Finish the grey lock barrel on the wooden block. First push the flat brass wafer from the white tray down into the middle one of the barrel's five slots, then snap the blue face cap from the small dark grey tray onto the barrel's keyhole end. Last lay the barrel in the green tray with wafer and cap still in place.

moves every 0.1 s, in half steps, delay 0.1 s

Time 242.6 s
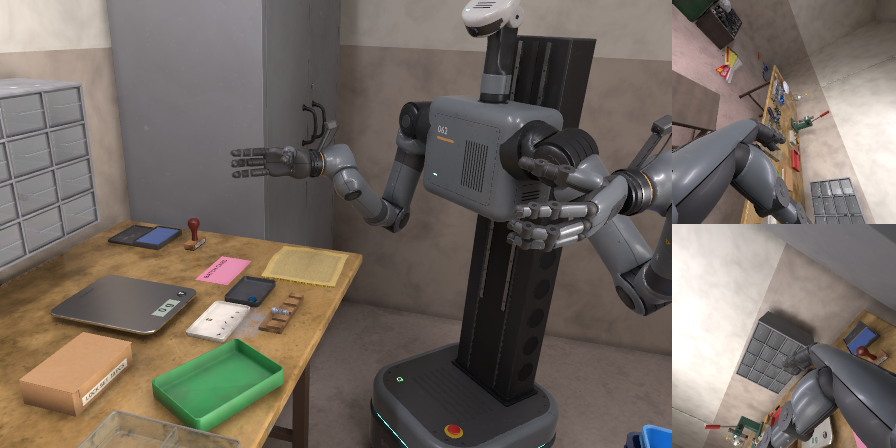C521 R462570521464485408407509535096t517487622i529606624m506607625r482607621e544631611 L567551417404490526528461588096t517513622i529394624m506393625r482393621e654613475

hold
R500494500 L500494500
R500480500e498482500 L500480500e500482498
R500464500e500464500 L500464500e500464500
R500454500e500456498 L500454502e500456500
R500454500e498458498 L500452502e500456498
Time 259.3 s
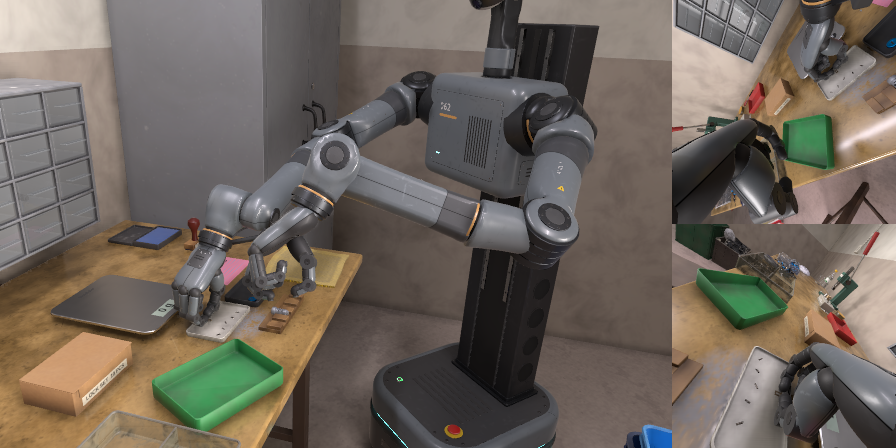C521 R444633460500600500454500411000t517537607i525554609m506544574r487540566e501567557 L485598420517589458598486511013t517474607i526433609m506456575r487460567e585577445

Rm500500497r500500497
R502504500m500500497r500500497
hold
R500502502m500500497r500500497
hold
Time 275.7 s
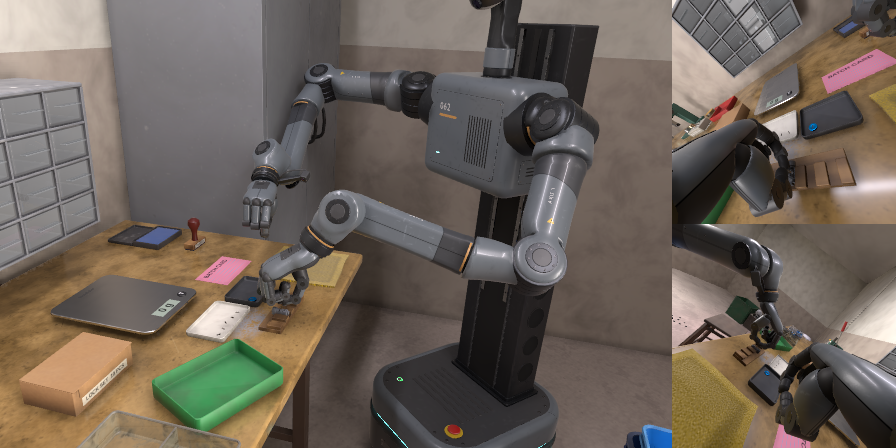C521 R464613515497593462493462408000t517539607i524551608m506544568r487541561e490542633 L479626465500600500598500518000t517460607i524449609m506456569r487459561e591597459

L500506500
L502506500
L502508500
L500508500
L500510500
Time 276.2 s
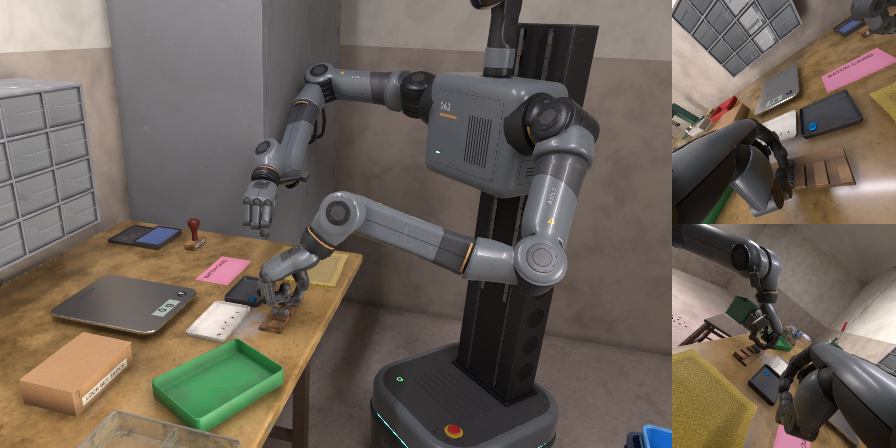C521 R464613515497593462493462408000t517539607i524551608m506544568r487541561e490542633 L479627465499600500598501518000t517460607i524449607m506456569r487459561e591598459

L502512500
L502512502
L502514502t501496498i500503499
Lt502493497i500505498m500500498r500500498
L502516502i500506498m500500497r500500497
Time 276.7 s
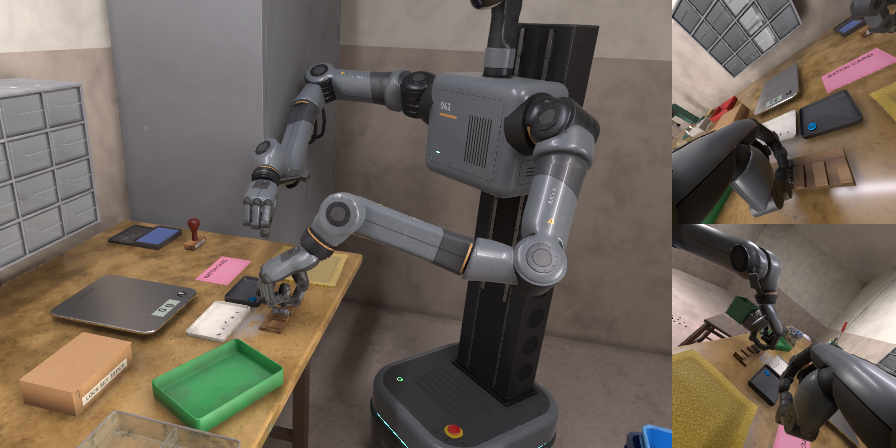C521 R464613515497593462493462408000t517539607i524551608m506544568r487541561e490542633 L479627465499600500598501518000t517460606i524449607m506456569r487459561e591598459

L502518502m500500497
L504518500m500500497r500499498
L502518500m500499498r500499498
L502520500t502493497m500499498
L502520500r500499499
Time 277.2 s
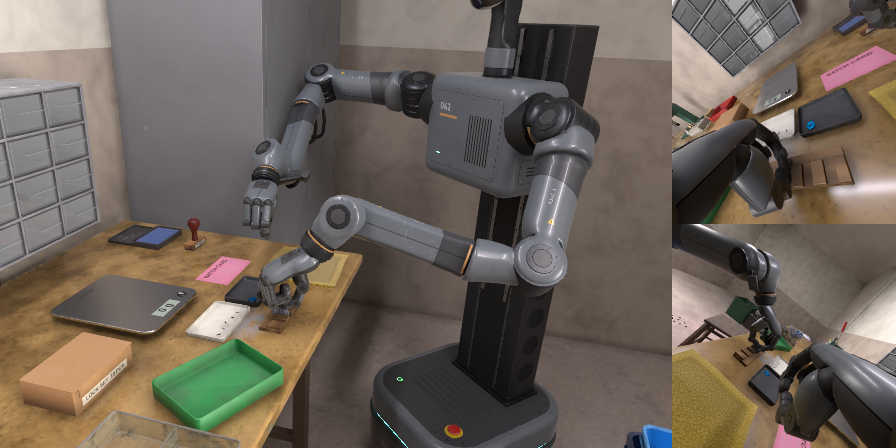C521 R464613515497593462493462408000t517539607i524551608m506544568r487541561e490542633 L479629465499600500598501518000t517460606i524450607m506455564r487458557e592598460

L502520500
L502520502
hold
hold
hold
L502508500t502494498i500505498
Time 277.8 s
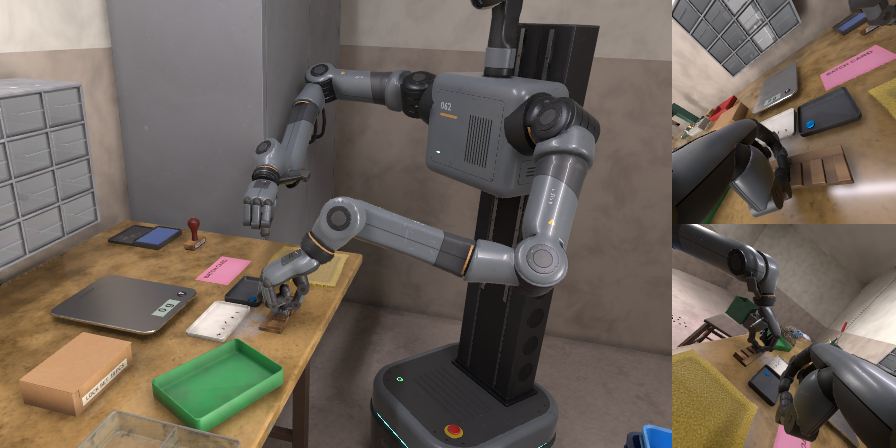C521 R464613515497593462493462408000t517539607i524551608m506544568r487541561e490542633 L479629465498600500598502518000t516460606i524450607m506455563r486457557e592598460

L502496500i500504499
L500484496t501497500i500502500
L498476490t501497499
L496478488m500500501
L496486488r500501501
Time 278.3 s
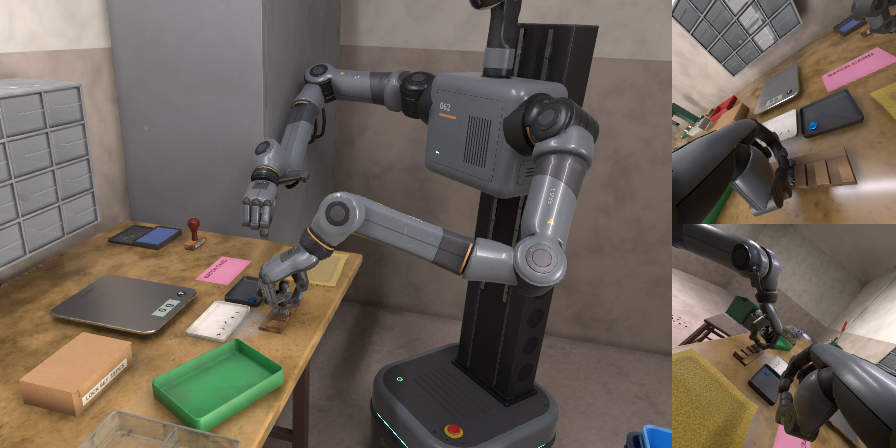C521 R464613515497593462493462408000t517539607i524551608m506544568r487541561e490542633 L479626464500600500598500518000t516459607i524449608m506455563r486457557e591597459

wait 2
L500500500
hold
Lt501498499i500501499m500501502r500500501
Lm500501503r500500502
Lt501499499r500501502
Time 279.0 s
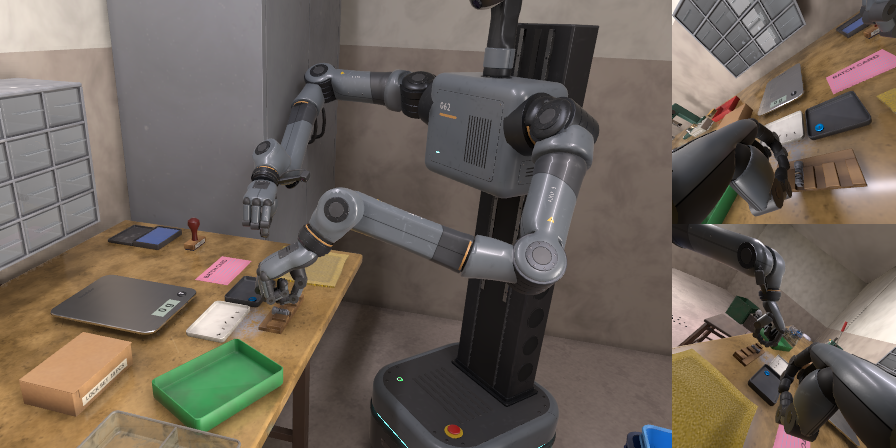C521 R464613515497593462493462408000t517539607i524551608m506544568r487541561e490542633 L479625463500600500598500518000t516459607i524449608m506455565r487458558e590596458

Lm500500502r500501502
hold
L504502502m500500501r500500501
L506506506
L510510508
L510512508
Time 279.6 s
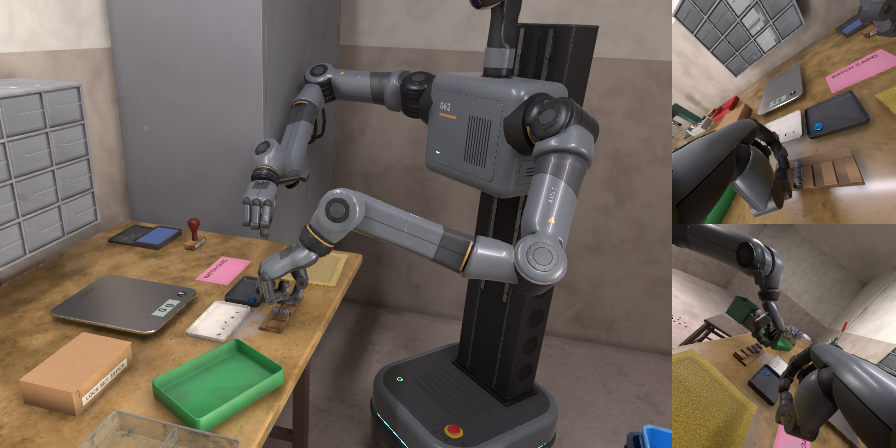C521 R464613515497593462493462408000t517539607i524551608m506544568r487541561e490542633 L479625463500600500598500518000t517460607i524449608m506456568r487459561e591597458

L506512504
L502512502
L500510500
L500508500
L502506500
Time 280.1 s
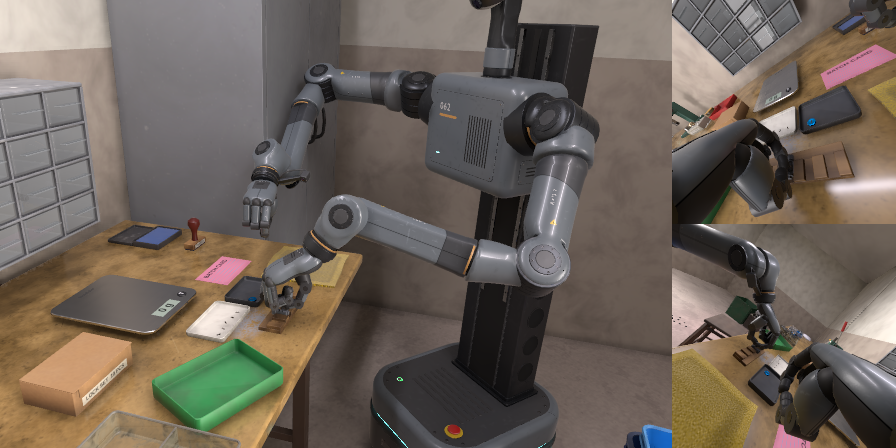C521 R464613515497593462493462408000t517539607i524551608m506544568r487541561e490542633 L481628464500600500598500518000t517460607i524449608m506456568r487459561e593598459

L502510502i500501500
L502514502
L502518502
L502522502
L504526502t501499500i500500501
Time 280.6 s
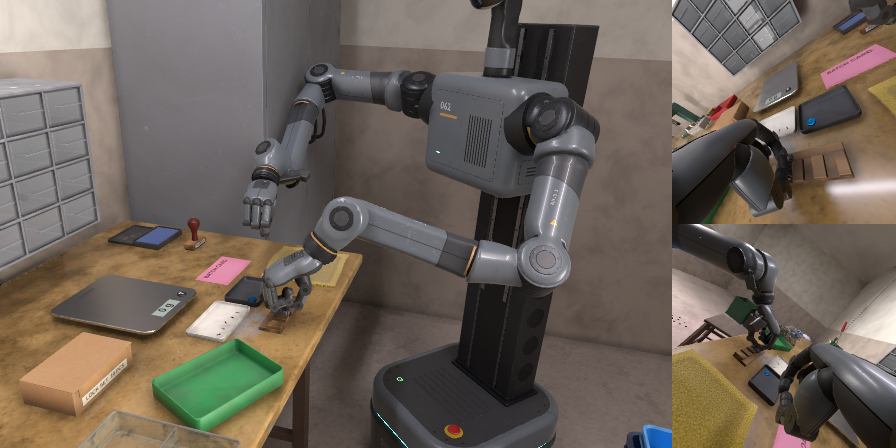C521 R464613515497593462493462408000t517539607i524551608m506544568r487541561e490542633 L480629464499600500598501518000t517460607i524450607m506456568r487459561e593598459

L504528502
hold
hold
L504514500
L504504500
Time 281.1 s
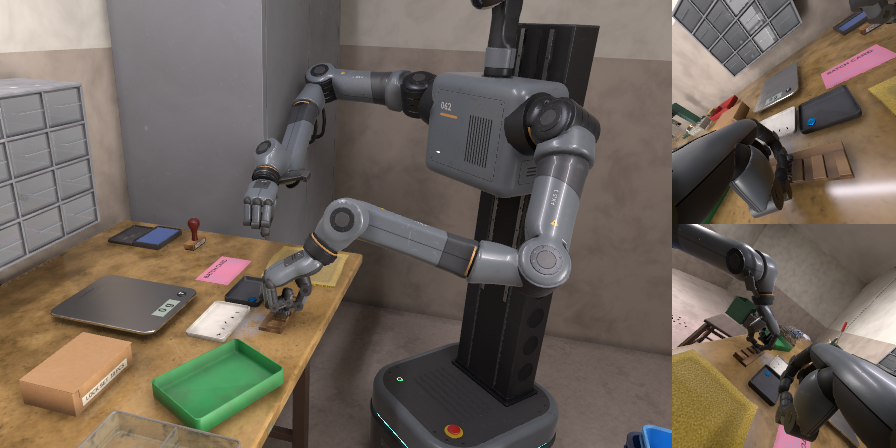C521 R464613515497593462493462408000t517539607i524551608m506544568r487541561e490542633 L480629464498600500598502518000t517461606i524450606m506456568r487459561e593599460

L502492500
L502482500500498498500t500499500i500500501
L500480500502486500500t500501500i500498500m500500502r500500502
L500484500502472502500t500502500i500496500m500500505r500501504
L502490500502466504500t500509501i501489501m500500506r500501505
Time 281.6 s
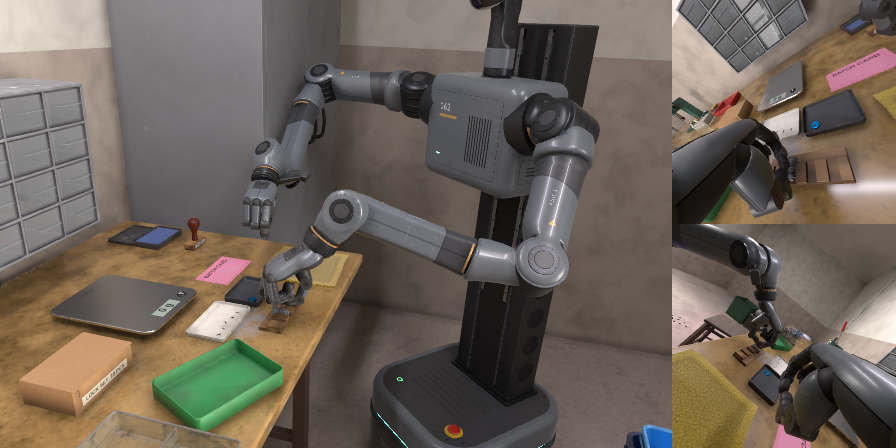C521 R464613515497593462493462408000t517539607i524551608m506544568r487541561e490542633 L481626465499600501597500525000t517461607i524448608m506456569r487459562e592598460

L502494498504466502500t500504501i500495501
L502496498504466502500t500507500i500493500r500500502
L502498500502468504500t501509501i501492500
L504500502502468502500t501507500i501493500
L504498500504466502500
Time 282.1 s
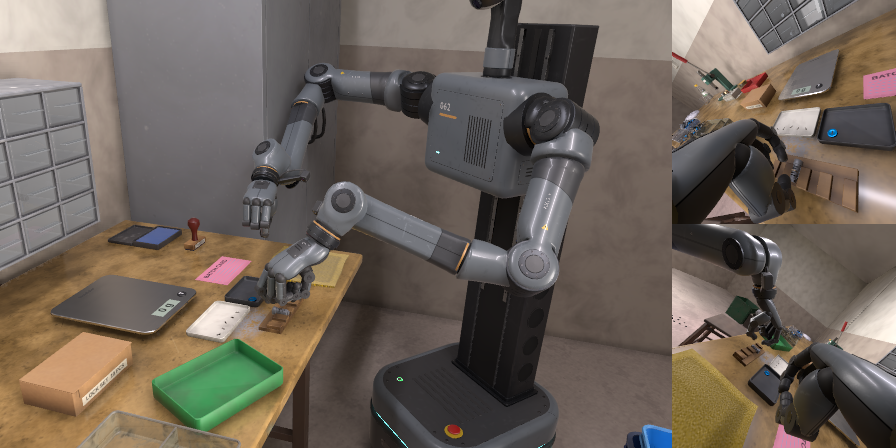C521 R464613515497593462493462408000t517539607i524551608m506544568r487541561e490542633 L481625464496600503584502555010t517472608i526435609m506456575r487460566e591602465

L504498498504466502500
L502500500504468502500e488504514
L502500500504468504500
L504498500502466504500
L504498500502466502500
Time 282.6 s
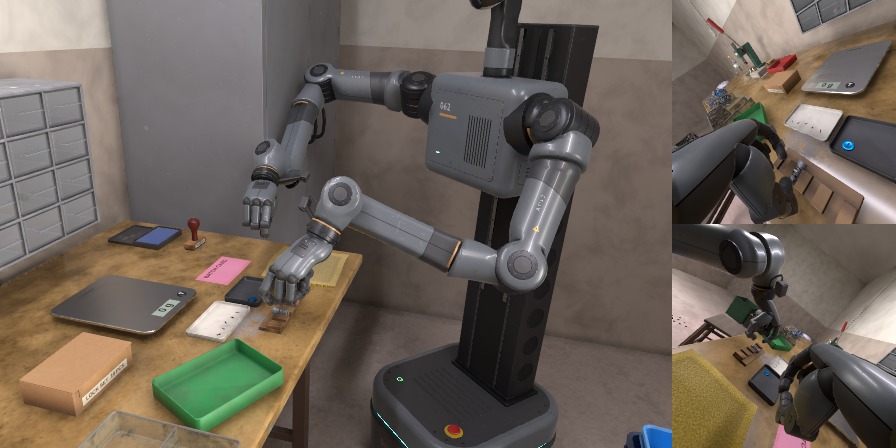C521 R464613515497593462493462408000t517539607i524551608m506544568r487541561e490542633 L482624464491599506562501579013t517474608i526433609m506456575r487460566e588604470

L502498502504466502500
L502500500504468502500
L504500498504468502500
L504498500504466502500
L504498502502466502500e480498516
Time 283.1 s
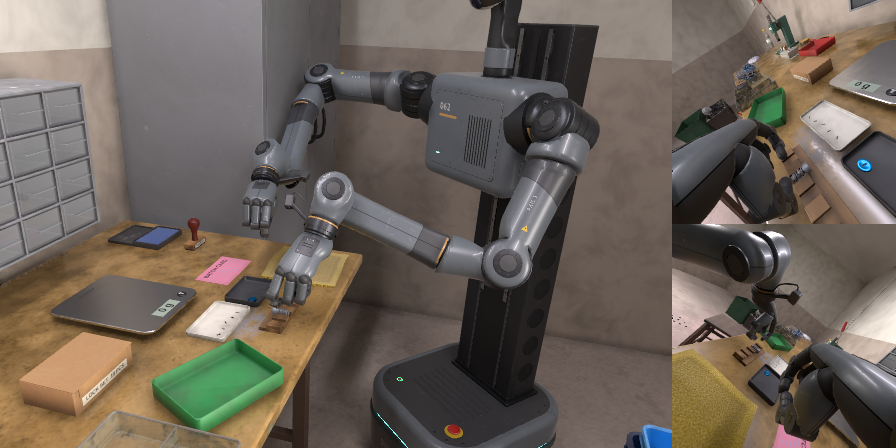C521 R464613515497593462493462408000t517539607i524551608m506544568r487541561e490542633 L483624464487599506533499594013t517474608i526433609m506456575r487460566e583605476

L502498500502468502500e482492502
L502500500504468502500e484490496
L502500500504472502500
L502500500502480502500
L502498500500488502500
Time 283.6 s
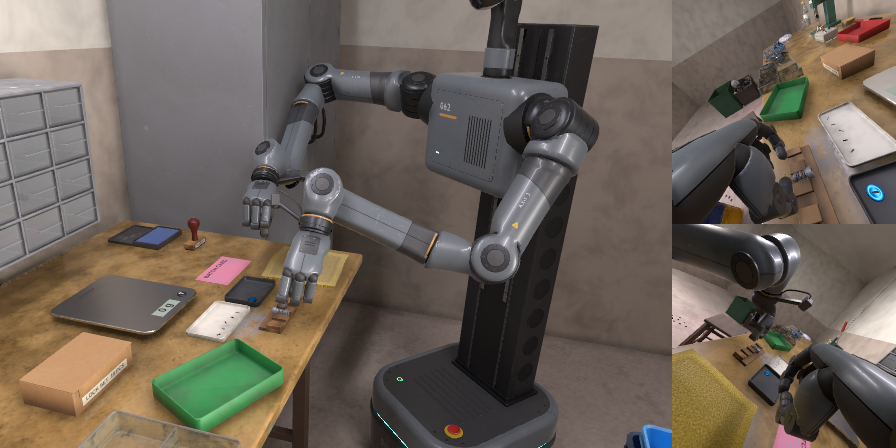C521 R464613515497593462493462408000t517539607i524551608m506544568r487541561e490542633 L483624464484599505504496600013t518474608i526433609m506456575r487460566e578604478

L502500500500496500500
L500500500
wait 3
Rt500500501i500500502
Rt500492509i501511511m500499501
Rt497474517i503532518m500499503r500500502
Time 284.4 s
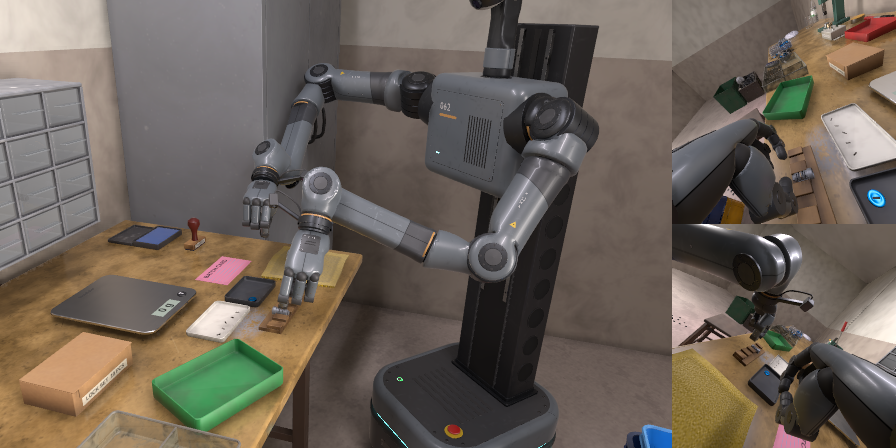C521 R464613515497593462493462408000t517539607i524551609m506544568r487541561e490542633 L483624464483598504501496600013t518474608i526433609m506456575r487460566e578604480

Rt500461514i504546512m500500505r500500504
Rt502463506i504539502m500500505r500499505
Rt502474499
Rt501485498i501509498r500500502
Ri500503500
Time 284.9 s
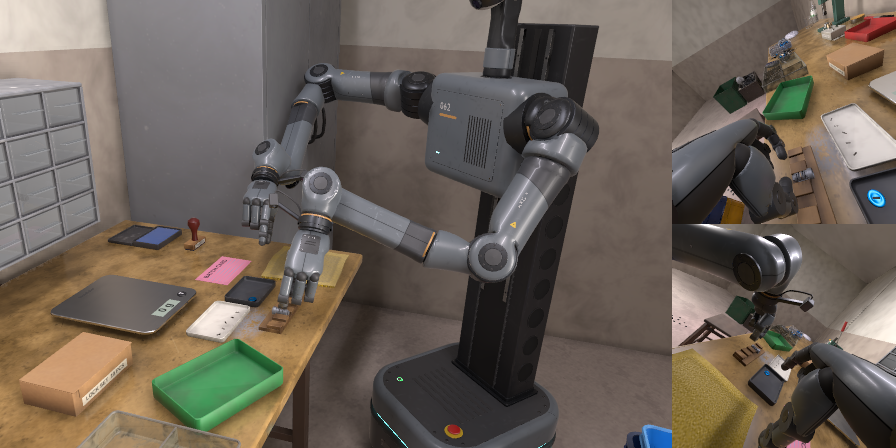C521 R464613515497593462493462408062t517495623i529602624m506543574r487540566e490542633 L483624464483598504501496600013t518474608i526433609m506456575r487460566e578604480

Rt500497499
hold
hold
hold
L498502500
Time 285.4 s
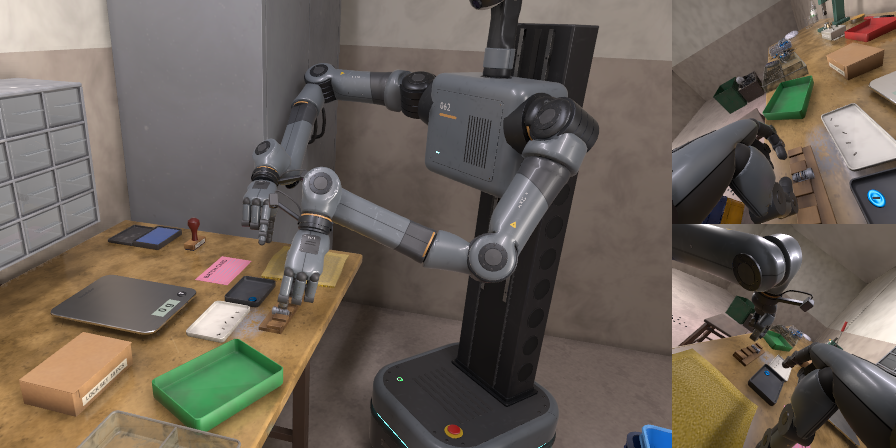C521 R464613515497593462493462408070t517488622i529605624m506543575r487540567e490542633 L484624464483598504501496600013t518474608i526433609m506456575r487460566e578604480

L486510506
L476520510
L482524508
L492522504
L498512500
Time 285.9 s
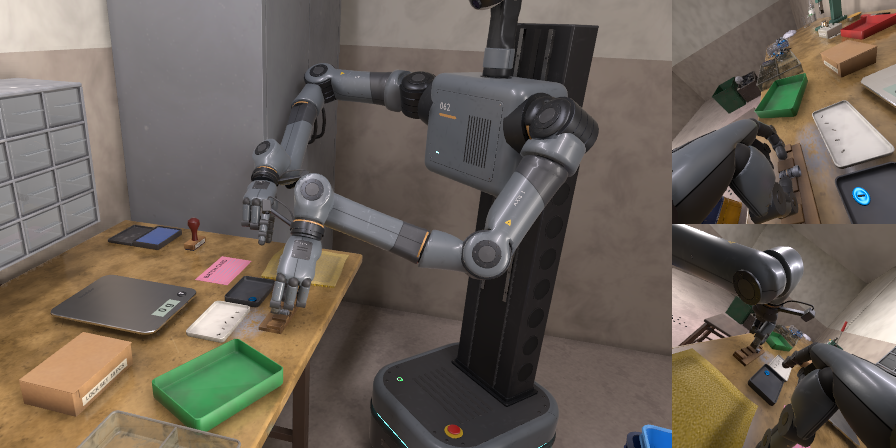C521 R464613515497593462493462408071t517487622i529605624m506543575r487540567e490542633 L480628466483599504501496600013t518474608i526433609m506456575r487460566e575603481

hold
L500500500
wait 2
L502500500
L502504500
L500506500
L500506500
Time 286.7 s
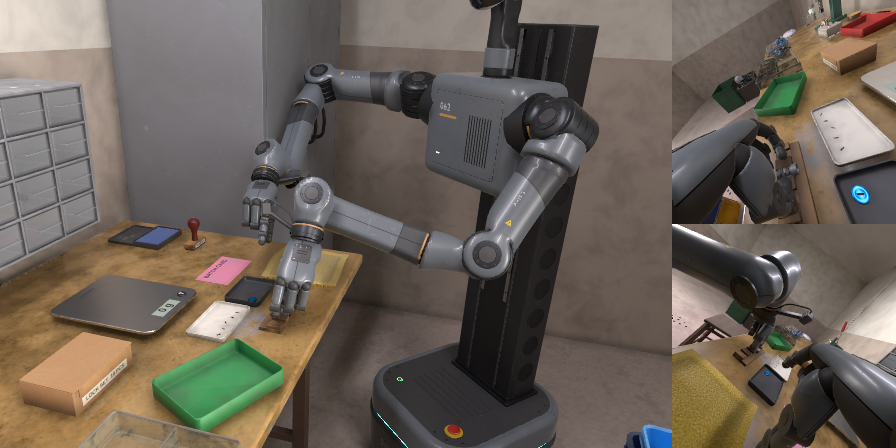C521 R464613515497593462493462408071t517487622i529605624m506543575r487540567e490542633 L480629466483598504501496600013t518474608i526433609m506456575r487460566e576604481

L500506500e502498494
L500508500e502496488
L500508500e502496486
L500500500e500500502
hold
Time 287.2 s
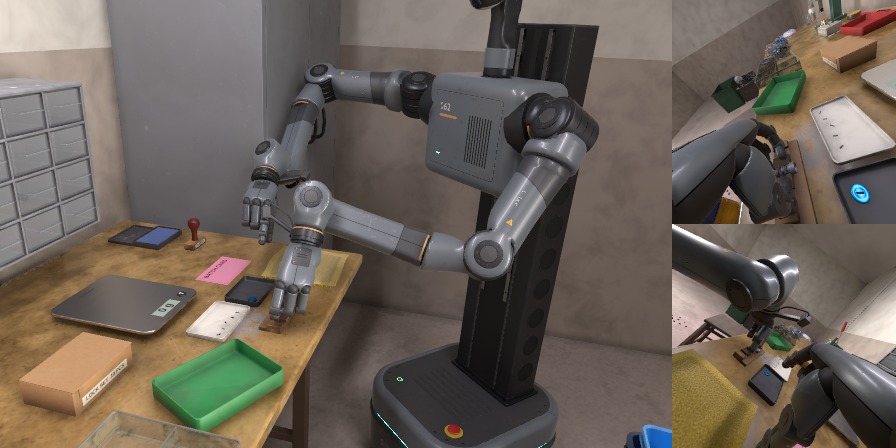C521 R464613515497593462493462408071t517487622i529605624m506543575r487540567e490542633 L480631466483598504501496600013t518474607i526433609m506456575r487460566e576603479

L500500500
hold
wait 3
Li500500501
L500498500t500497500i500503500e500496488
Lt500495500i500505500
